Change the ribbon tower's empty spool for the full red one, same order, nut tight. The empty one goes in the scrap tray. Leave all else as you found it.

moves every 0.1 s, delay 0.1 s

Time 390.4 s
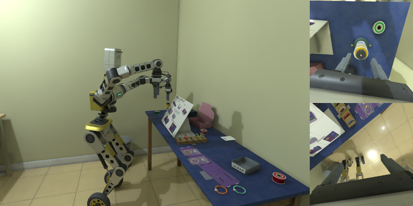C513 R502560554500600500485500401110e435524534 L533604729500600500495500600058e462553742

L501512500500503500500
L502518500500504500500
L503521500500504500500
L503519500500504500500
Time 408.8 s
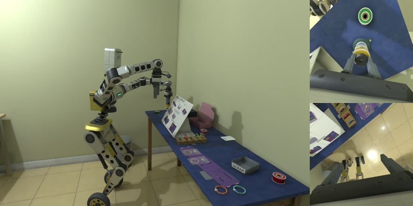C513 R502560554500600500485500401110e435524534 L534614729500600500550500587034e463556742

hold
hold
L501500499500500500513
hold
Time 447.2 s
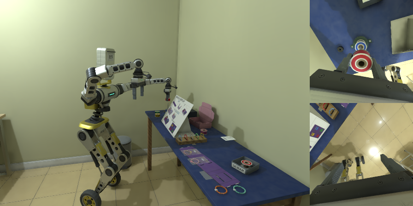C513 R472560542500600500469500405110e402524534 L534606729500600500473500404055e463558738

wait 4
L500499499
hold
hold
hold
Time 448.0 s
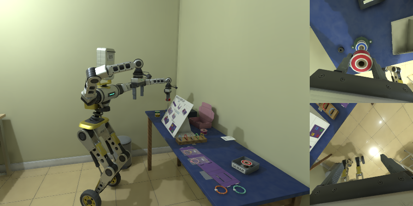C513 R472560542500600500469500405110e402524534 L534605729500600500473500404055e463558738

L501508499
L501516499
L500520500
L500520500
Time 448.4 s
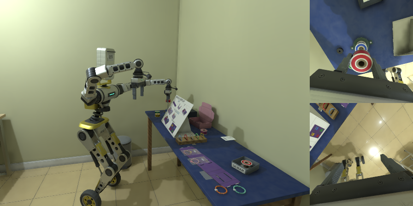C513 R472560542500600500469500405110e402524534 L534610729500600500472500404055e463559738

L500520500
L500522500
L500524500
L500525500
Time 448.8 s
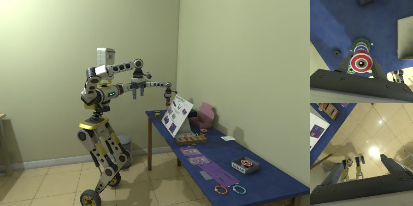C513 R472560542500600500469500405110e402524534 L534619729500600500473500404055e463562739

L500524500
L500521500e501503499
L500512500
hold
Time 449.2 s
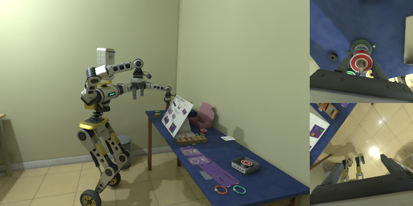C513 R472560542500600500469500405110e402524534 L534629729500600500473500404055e463565739

hold
L500500500500500500523
hold
hold
hold
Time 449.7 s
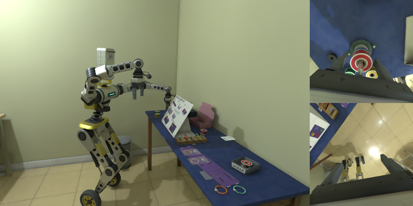C513 R472560542500600500469500405110e402524534 L534630729500600500473500404078e464565739

L500498500
L500490500500497500500
L500480500500494500500
L500468500500491500500
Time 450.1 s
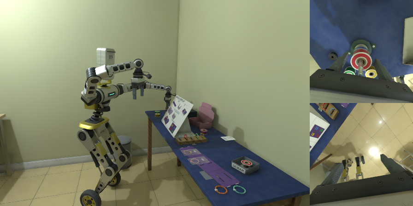C513 R472560542500600500469500405110e402524534 L535627729500600500476500403078e463565739

L499461500500487500500
L493462497500484500500
L486472495500481500500
L477497493500482500500
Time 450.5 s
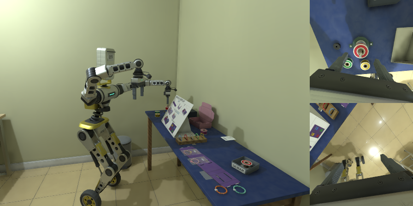C513 R472560542500600500469500405110e402524534 L532611728501600500497500400078e462560739

L470522490500485500500
L467533489500486501500
L466534488500485501500
L467533488500485500500
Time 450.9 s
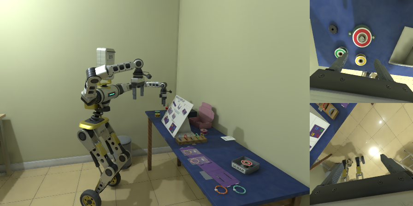C513 R472560542500600500469500405110e402524534 L519620723500600501521500402078e453563748

L469531489499487500500
L475525492499489500500
L482518494500492500500
L490510496500496501500
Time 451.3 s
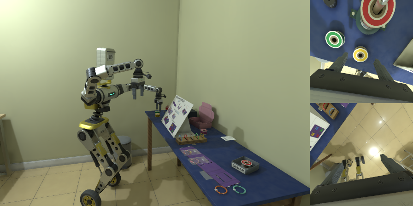C513 R472560542500600500469500405110e402524534 L507632719501600500539500408078e445568754

hold
hold
L500500500
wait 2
L500500501
hold
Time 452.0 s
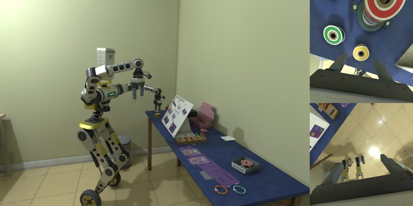C513 R472560542500600500469500405110e402524534 L506634718500600500540500409078e445569754

hold
hold
L500507500
L500515500
L501523501
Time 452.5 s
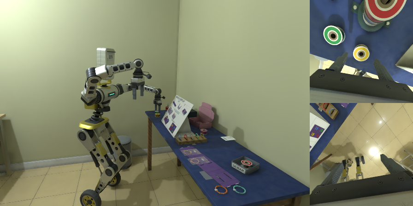C513 R472560542500600500469500405110e402524534 L506635718500600500541500409078e445569754

L501526501
L501523501
L501517500499500499500e502499497
L500510500
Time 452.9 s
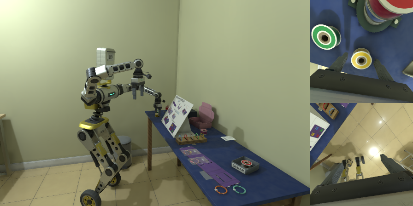C513 R472560542500600500469500405110e402524534 L506645718499600500541501409078e446570753

hold
hold
hold
L500499500500500500473
hold
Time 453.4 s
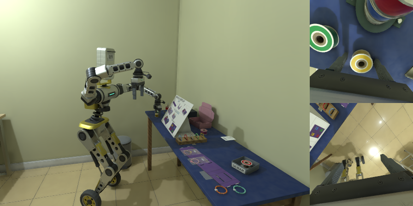C513 R472560542500600500469500405110e402524534 L506648718500600500541500409078e447570753

hold
hold
hold
hold
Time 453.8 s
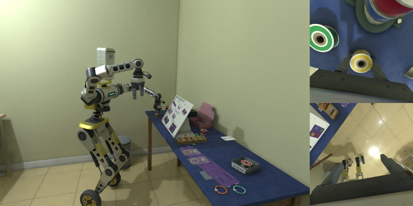C513 R472560542500600500469500405110e402524534 L506647718500600500541500409055e447570753

L500494500
L500483500
L500469499500498500500
L500458499500496500500
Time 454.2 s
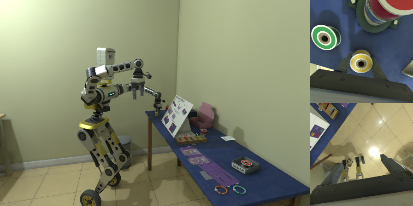C513 R472560542500600500469500405110e402524534 L506642718500600500541500409055e446570753

L500452500500494500500
L500450500501493501500
L500449500501493501500
L500449500500493501500
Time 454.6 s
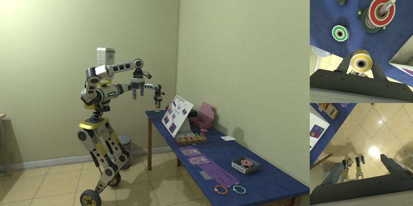C513 R472560542500600500469500405110e402524534 L506621718500600500549500413055e443568755

L508455502500493500500
L521465507500493500500e515481488
L534478511500493500500e521481483
L543490515501493500500e525484478
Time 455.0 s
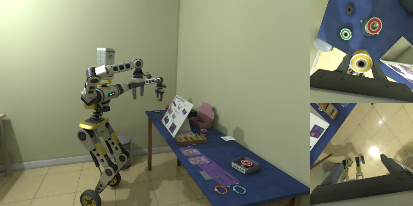C513 R472560542500600500469500405110e402524534 L512603721500600500558500419055e447563752

L546501516501493500500
L546507515500493499500
L535513512500494499500
L519519507501495499500
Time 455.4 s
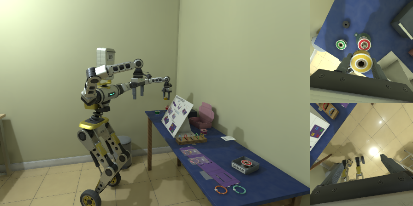C513 R472560542500600500469500405110e402524534 L531603728499600499567500426055e459557741

L507517503501497499500
L502509501
hold
hold
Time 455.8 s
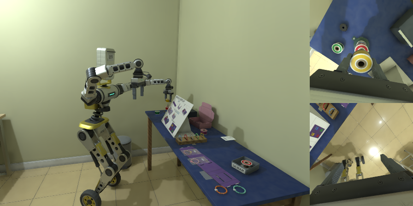C513 R472560542500600500469500405110e402524534 L534608729500600500569500428055e463559738

L500506500
L500512501
L500516501
L500516500
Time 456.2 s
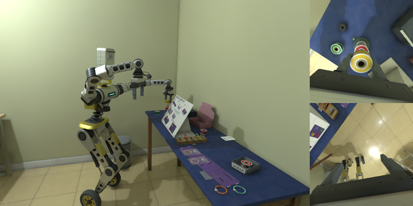C513 R472560542500600500469500405110e402524534 L534612729500600500569500428055e463559738

L500517500
L500517500
L500517500
L500515500
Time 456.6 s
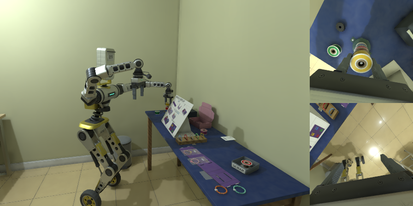C513 R472560542500600500469500405110e402524534 L534619729500600500569500428055e463562739

L500509500
hold
hold
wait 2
L500500500500500500523
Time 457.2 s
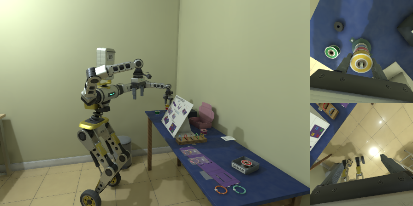C513 R472560542500600500469500405110e402524534 L534623729500600500569500428055e463564739

hold
hold
hold
L500494500500498500500
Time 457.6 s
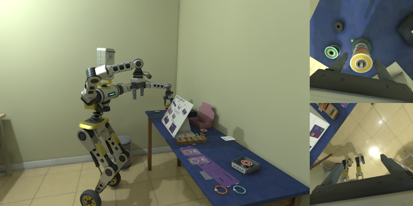C513 R472560542500600500469500405110e402524534 L534622729500600500569500428078e463564739

L500485500500495500500
L500472500500490500500
L500461502500485500500
L498462513500481500500
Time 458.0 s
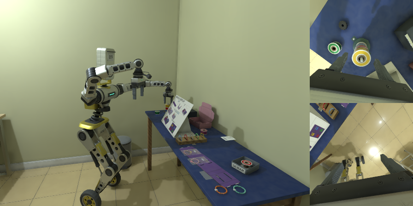C513 R472560542500600500469500405110e402524534 L534613729500600500577500436078e463561739

L494476531500479500500
L492489545500479500500
L492496550500481500500
L492505548500481500500
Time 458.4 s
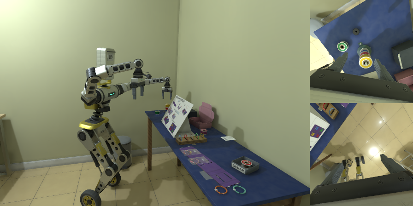C513 R472560542500600500469500405110e402524534 L531604744500600500593500463078e460559741

L493514544500479501500
L495527532500479501500e498508503
L498541514501480500500e497511505
L499549503501481500500e496515505
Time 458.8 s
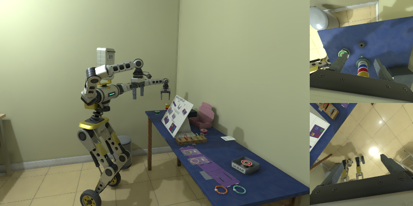C513 R472560542500600500469500405110e402524534 L528613760500600499600500494078e459561743

L500551500500482500500e500515501
L500544500500484499500
L500533500500488499500
L500521500500493500500
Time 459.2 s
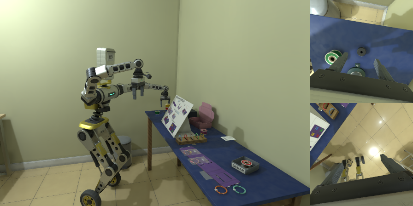C513 R472560542500600500469500405110e402524534 L528633760500600500598500520078e458568744

L501509500500497500500
hold
hold
hold
L500510500
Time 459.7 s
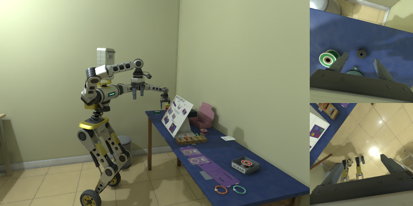C513 R472560542500600500469500405110e402524534 L528637760500600500597500524078e459570743

L500520500
L500523500
L500521500
L500513500
